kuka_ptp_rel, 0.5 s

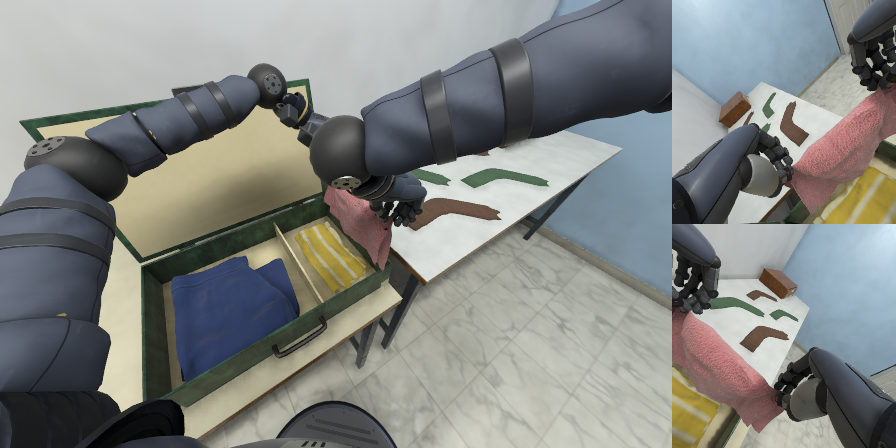R joints 135 5 -113 110 95 -92 136, 460 -26 303, 13 -7 -99, 74 -65 14, 0, tips 14 41 123, 22 55 126, 4 55 126, -12 49 122, -28 51 110. L joints 99 38 -86 80 114 -59 -24, 618 96 302, 3 -14 -99, -45 88 -14, 0, tips 17 -44 122, 21 -57 125, 4 -54 124, -13 -52 122, -28 -54 109. Torso joints 681. Base. Head 10 45. Camera 131 15 595, 70 12 -71, 17 -99 0

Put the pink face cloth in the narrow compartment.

R: PTP_REL {A1 0.03, A2 0.27, A3 -0.07, A4 0.03, A5 -0.09, A6 0.03, A7 -0.24}
L: PTP_REL {A1 0.03, A2 -0.27, A3 0.00, A4 -0.14, A5 -0.07, A6 0.01, A7 0.15}
SET_base({forward 0.0, left 0.0, turn_left 7.82})
